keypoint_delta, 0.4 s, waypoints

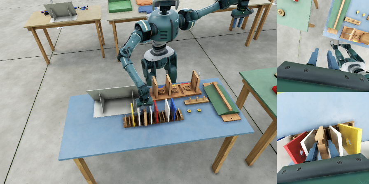R -13 1070 903, 0 100 0, -99 0 -12, 34. L 698 674 1369, 1 100 0, -99 1 -17, 30. Base. Camera 1203, -4 69 72, 100 5 0

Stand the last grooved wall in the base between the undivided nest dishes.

R500500500467499496533500504 L500500500 B500500500
